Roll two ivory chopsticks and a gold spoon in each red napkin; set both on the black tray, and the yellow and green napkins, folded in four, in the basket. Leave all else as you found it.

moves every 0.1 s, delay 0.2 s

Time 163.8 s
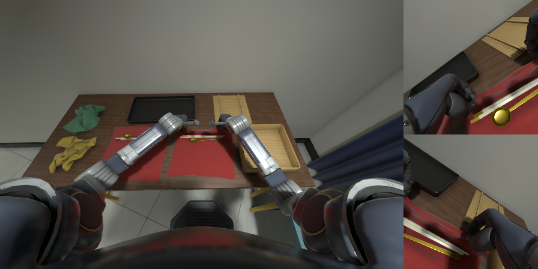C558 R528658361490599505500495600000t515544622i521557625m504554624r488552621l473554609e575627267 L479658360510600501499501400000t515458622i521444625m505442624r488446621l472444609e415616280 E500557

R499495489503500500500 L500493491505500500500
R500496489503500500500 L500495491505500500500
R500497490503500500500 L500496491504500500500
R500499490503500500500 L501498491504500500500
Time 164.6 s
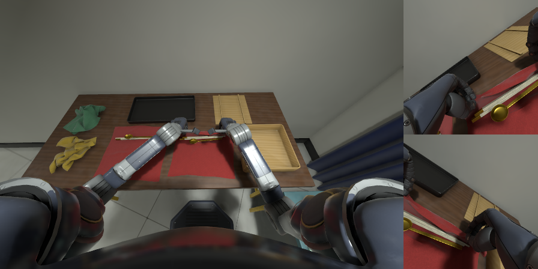C558 R528655354490598514500486599000t515544622i521557625m504554624r488552621l473554609e568632254 L478655354510598514500514401000t515458622i521444625m505442624r488446621l472444609e414621269 E500557

R500499491503500500500 L500499491503500500500
R500499493 L500499493502500500500
R500500496502500500500 L500499496
R501500498 L501500498
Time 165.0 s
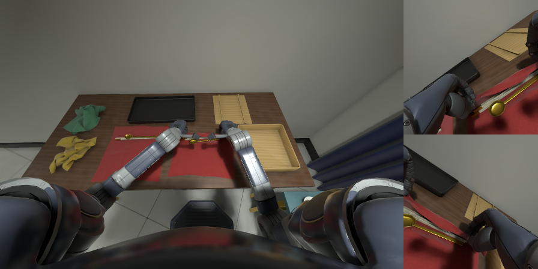C558 R528655350490598518500482598000t515544622i521557625m504554624r488552621l473554609e560633245 L478655351510598519500519402000t515458622i521444625m505442624r488446621l472444609e415623263 E500557

hold
hold
R500499499
L500499498501500500500e497498501
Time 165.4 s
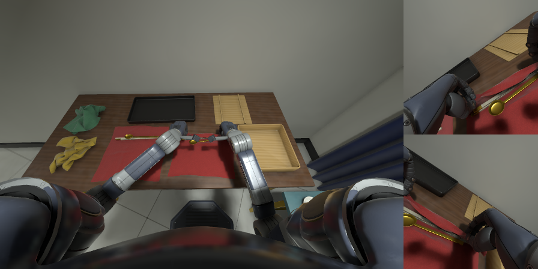C558 R528655350490597520500480598000t515544622i521557625m504554624r488552621l473554609e557634242 L479655350510598519500519402000t515458622i521444625m505442624r488446621l472444609e415624262 E500557

R500500497 L500500497e497499499
R500501495501500500500 L499501496501500500500
R500501492502500500500 L499501492501500500500
R500502490502500500500 L500502489502500500500
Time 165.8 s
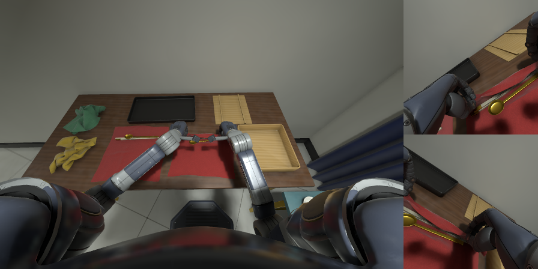C558 R528655349490597520500480598000t515544622i521557625m504554624r488552621l473554609e557634242 L479655349510597520499520402000t515458622i521444625m505442624r488446621l472444609e414623262 E500557

R500502488502500500500e469495479 L500502488503500500500
R500503488503500500500e468493479 L500503488
R500504488e474493482 L500503489502500500500
R500504489 L501504489
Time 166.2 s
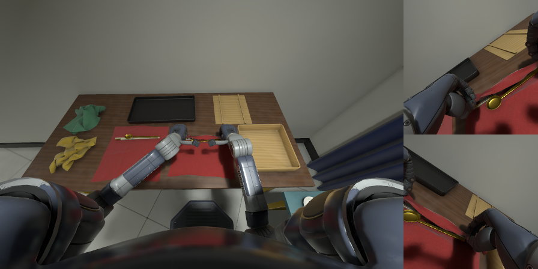C558 R528656346490597523500477597000t515544622i521557625m504554624r488552621l473554609e546632234 L478656346510597523499523403000t515458622i521444625m505442624r488446621l472444609e414624257 E500557

R501504490 L501504490
R501505491 L500505491
R500506491 L500505491
R500506491 L500506491
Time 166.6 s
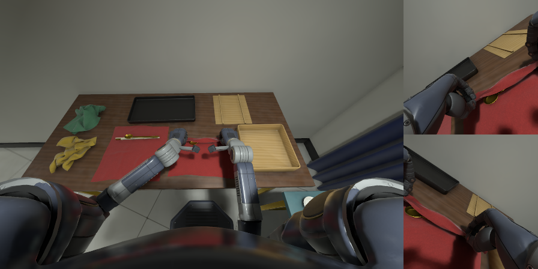C558 R528658342490596524500475597000t515544622i521557625m504554624r488552621l473554609e537630227 L479658342510596525500525403000t515458622i521444625m505442624r488446621l472444609e412624253 E500557

R500506491 L500506492
R501505493 L500505493
R501504495 L501504495
R500503496 L501503496
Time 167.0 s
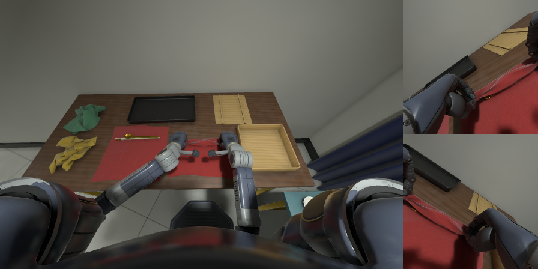C558 R528661338490596524500475597000t515544622i521557625m504554624r488552621l473554609e534627223 L478661338510596525500525403000t515458622i521444625m505442624r488446621l472444609e410623252 E500557

hold
hold
hold
hold
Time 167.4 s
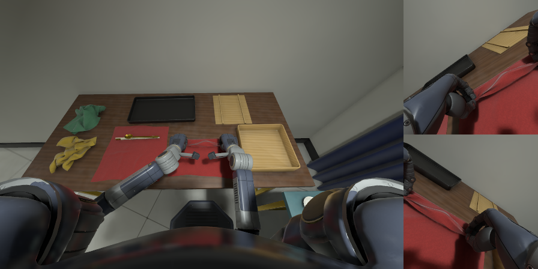C558 R528662337490596524500476597000t515544622i521557625m504554624r488552621l473554609e533627222 L478662337510596525500525403000t515458622i521444625m505442624r488446621l472444609e410623251 E500557

hold
Re506501499
Re512503499
Re513503499
R500501498 L501501498
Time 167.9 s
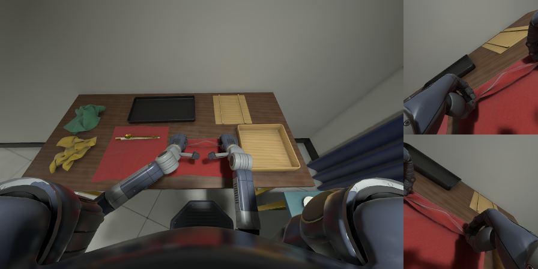C558 R528662337490596524500476597000t515544622i521557625m504554624r488552621l473554609e534627222 L478662337510596524500525403000t515458622i521444625m505442624r488446621l472444609e410623251 E500557

R501503497 L500503497
R500505495 L500505495
R500506494 L500505494
R500505494 L500505494
